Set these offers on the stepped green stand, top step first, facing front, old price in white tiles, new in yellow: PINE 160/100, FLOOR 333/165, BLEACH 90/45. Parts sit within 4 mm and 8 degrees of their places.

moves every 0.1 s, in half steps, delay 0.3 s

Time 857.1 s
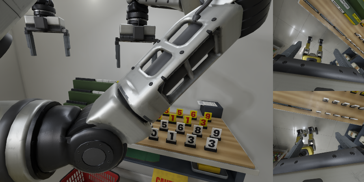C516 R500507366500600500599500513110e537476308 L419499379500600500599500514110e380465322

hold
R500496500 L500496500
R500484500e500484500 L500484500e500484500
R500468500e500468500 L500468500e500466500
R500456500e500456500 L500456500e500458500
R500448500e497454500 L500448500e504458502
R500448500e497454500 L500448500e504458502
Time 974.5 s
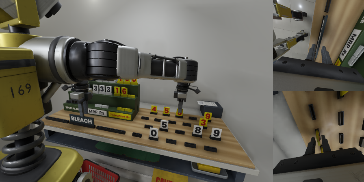C516 R569581439500600500473500404022e546510373 L433574408500600500527500596022e370489425

hold
hold
R500498500
R500486500
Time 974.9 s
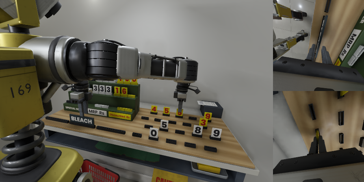C516 R569581440500600500473500404005e546510373 L433574408500600500527500596022e370489425

R498468501
R490440501
R477420501
R454416502501500502500
R433424505
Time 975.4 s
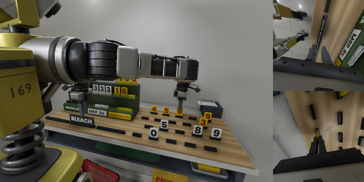C516 R569578440500600500473500404005e546509373 L433574408500600500527500596022e370489425

R417434505500500500500
R409442507e503478497
R403452507500500500500
R400458507501500502500
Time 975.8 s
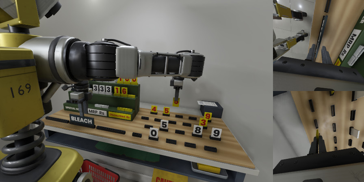C516 R560561440500600501473501404005e548504369 L433574408500600500527500596022e370489425

R399464508503500500500
R399466508
R397470507
R396474508e479486540
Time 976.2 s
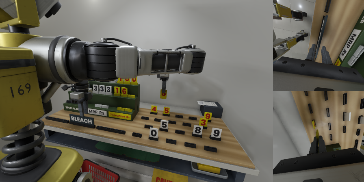C516 R540550442501600502473502404005e548500369 L433574408500600500527500596022e370489425

R393478508e476486542
R396484508503500500500e471488546
R405496506
R417508505
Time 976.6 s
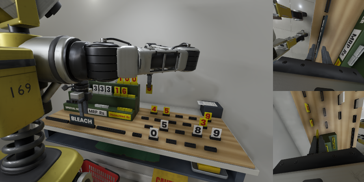C516 R517543443501600502473503404005e545498376 L433574408500600500527500596022e370489425

R447516503
R476520502
R493514501
hold
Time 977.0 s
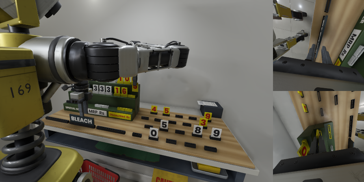C516 R497542445501600504473504404005e539497385 L433574408500600500527500596022e370489425

hold
R498506501
R498514501
R498522501
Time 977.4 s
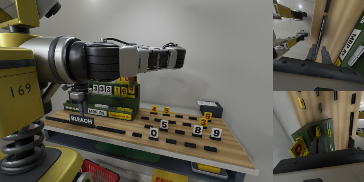C516 R493545445501600504473504404005e537498387 L433574408500600500527500596022e370489425

R500524500
R500522500
R500518500
R500512500
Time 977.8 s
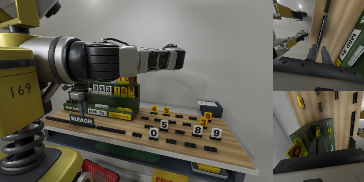C516 R493548445501600504473504404005e537499387 L433574408500600500527500596022e370489425

hold
hold
L500516503
L500532503
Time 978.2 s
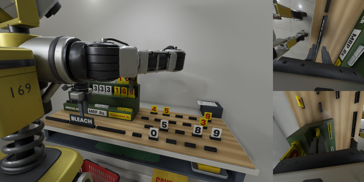C516 R493551445501600504473504404005e538501387 L433574408500600500527500596022e370489425

L500534503
L500524500
L500512500
L500504500
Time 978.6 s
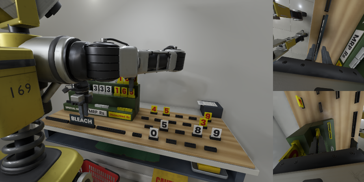C516 R493551445501600504473504404005e538501387 L433578408500600500527500596022e370491425

hold
R500500500500500500517 L500500500500500500478
hold
hold
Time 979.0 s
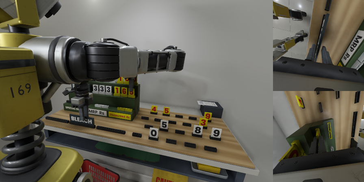C516 R493551445501600504473504404005e538501387 L433581408500600500527500596022e371493425

hold
R500498500 L500498500
R500486500 L500486500
R502472499 L498470501
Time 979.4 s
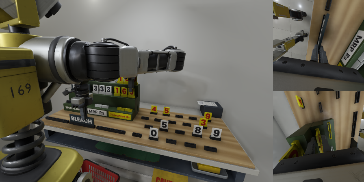C516 R493551445501600504473504404022e538501387 L433581408500600500527500596005e371493425

R513468494 L497444505
R531476484 L492424515
R558488466 L479422540503500500500
R579500453e543498431 L464436563
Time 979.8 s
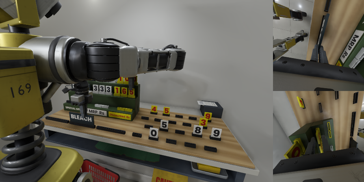C516 R494547445501600504473504404022e538500387 L433576408500600500527500596005e370491425

R591510446498500501500e546502418 L456454578
R593514446e539502416 L450472586
R596518446497500500500 L448486590503500500500
R596518446 L448494590
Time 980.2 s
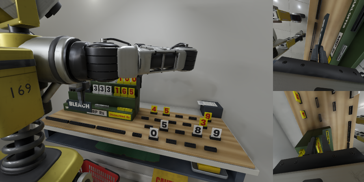C516 R507545437501600504473504404022e544499377 L427561418500600501527499596005e361483423

R593520446 L446500591503500500500
R593520446 L448504590
R593522446 L453510580503500500500e480510496
R595522445497500500500 L461514568503500500500e490508498
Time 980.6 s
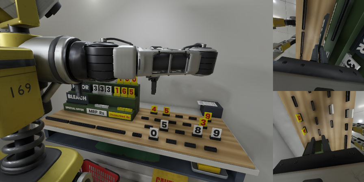C516 R528549425501600503473503404022e552500359 L416558437501600502527498596005e349483421

R595524445 L474514546
R593524446 L485512526
R592526447 L495508510
R593528446
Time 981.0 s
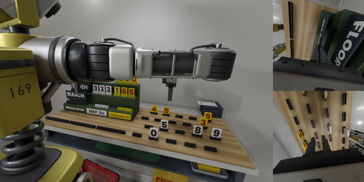C516 R548554413501600502473502404022e554501342 L406561453501600503527497596005e344486420

R593528446498500501500 L500500500
R592530447
R590534449
R589536450499500498500
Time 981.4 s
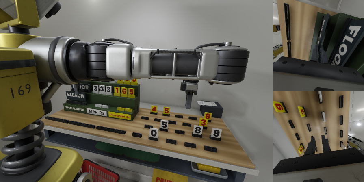C516 R568560402500600501473501404022e554501331 L405562456501600503527496596005e344487420

R580538455
R566540464
R543536476
R522526486
